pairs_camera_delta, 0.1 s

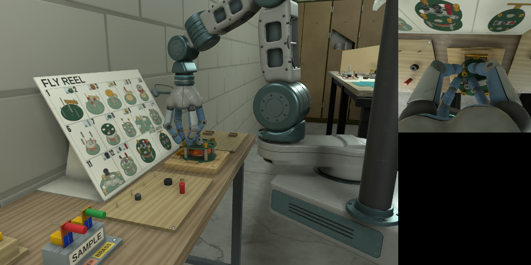R -42 16 897, 0 97 25, 89 -12 43, 28, tips 0 -21 157, 24 0 158, 0 26 158, -25 0 158. Base. Camera 317, -1 -97 -25

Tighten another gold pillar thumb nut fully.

position x=+0 y=-12 z=-4 grip=-3 thumb thumb_x=+0 thumb_y=+0 thumb_z=-1 index index_x=-1 index_y=+0 index_z=+0 middle middle_x=+0 middle_y=-3 middle_z=+0 ring ring_x=+3 ring_y=+0 ring_z=+0 | base forward=+0 left=+0 turn_left=+0.0
